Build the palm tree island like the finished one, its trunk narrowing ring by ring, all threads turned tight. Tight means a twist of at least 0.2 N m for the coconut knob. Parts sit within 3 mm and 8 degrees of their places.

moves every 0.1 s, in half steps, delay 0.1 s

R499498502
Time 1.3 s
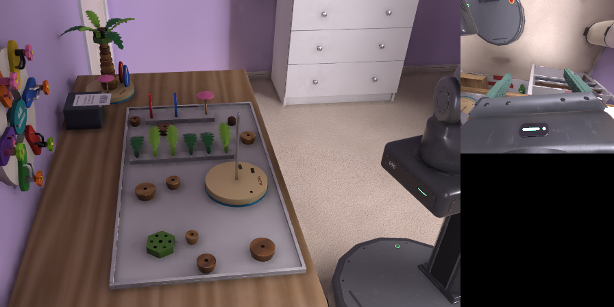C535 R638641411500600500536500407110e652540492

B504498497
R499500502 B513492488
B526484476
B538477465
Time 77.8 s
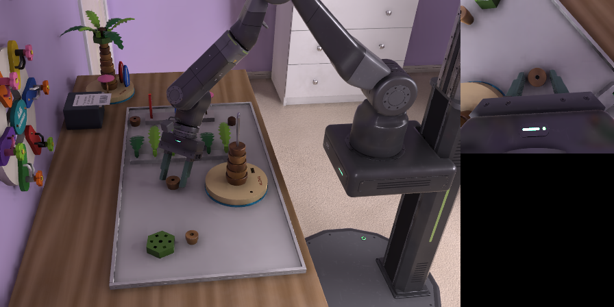C535 R465703509476586456412500548052e527571528

R503500499500500500460
R503500499500500500460
R502498501500500500490
R502498501500500500490
R500498500500500500490
hold
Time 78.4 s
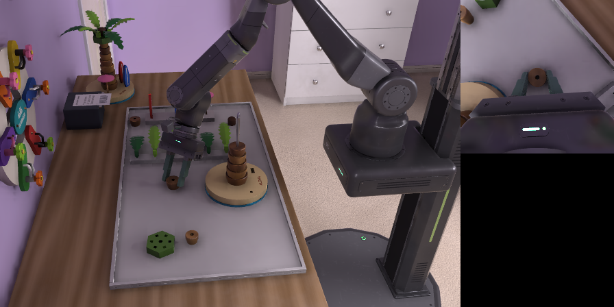C535 R465703509476587456412500548038e527572528

hold
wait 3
R502474501
R504446500
R507414499
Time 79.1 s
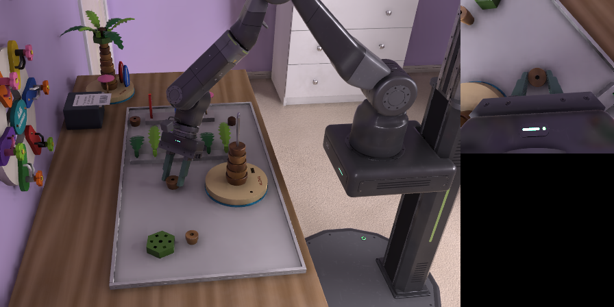C535 R465702509476587456412500548038e528571528

R512394499500498500500
R520380501500496500500
R529378501500494500500
R540382501500494500500
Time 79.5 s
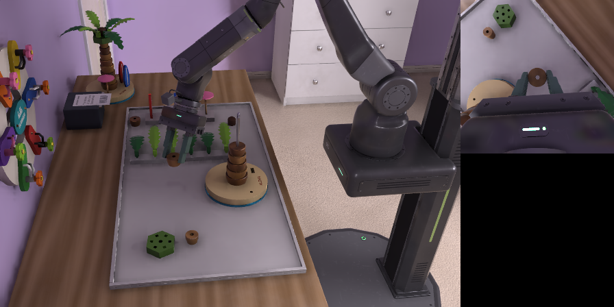C535 R467681508476586456412500547038e542558529

R552388500501494498500
R567394501501494498500
R579402500500494500500
R592416501
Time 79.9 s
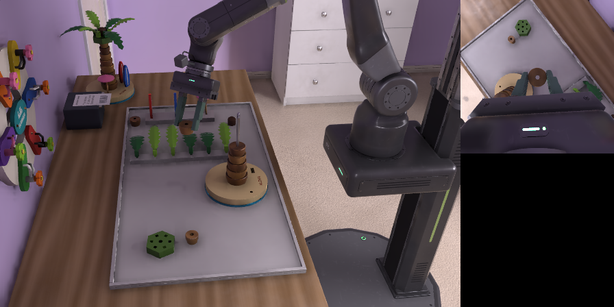C535 R478657509478587455410500543038e562546531

R602432499498496499500
R606458501498494499500
R598482502
R567506501501498498500
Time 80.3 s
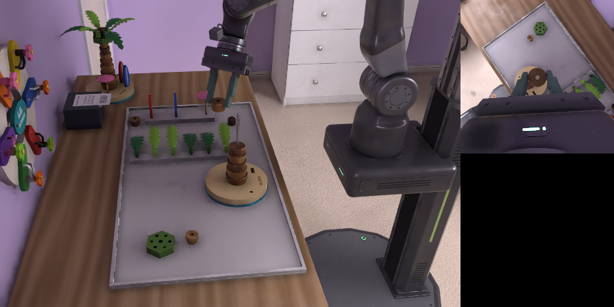C535 R498642509479586454408500540038e587538534

R536516501
R512514499
R503506499
hold
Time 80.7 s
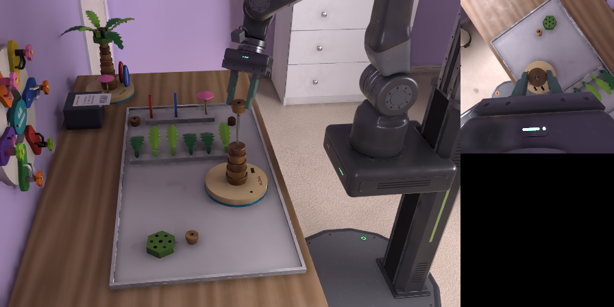C535 R508644509480587454408500539038e594536535

hold
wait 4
R502502501
R502506501
R502510501
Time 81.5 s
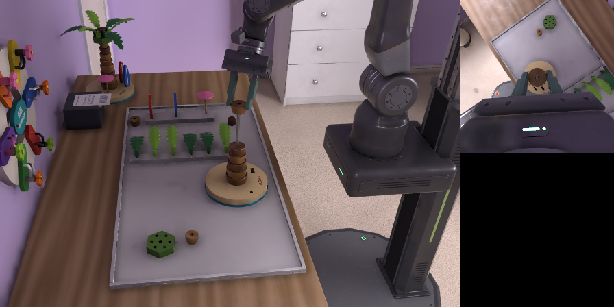C535 R508645509480587454408500539038e594536535

R500512500
R500512500
R500510500
R500510500
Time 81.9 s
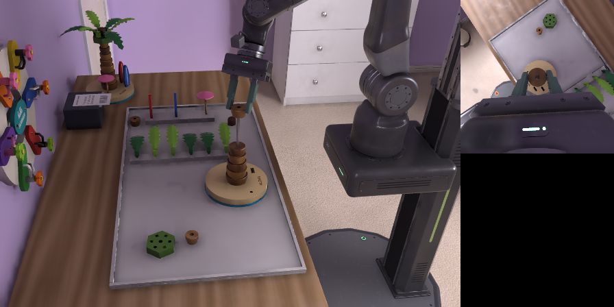C535 R508647509481587454408500539038e592537535

R502510501
R502512501
hold
hold
